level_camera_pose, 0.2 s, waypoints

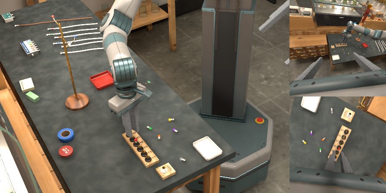R -121 1030 1070, 1 100 0, -70 0 -71, 21. L 324 692 1038, -73 68 -9, -35 -26 90, 128. Camera 1898, -5 64 77, 100 8 0
R470757517501600500430500429021 L581673509427568491465474590128

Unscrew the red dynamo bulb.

R472761514500600500430500429021
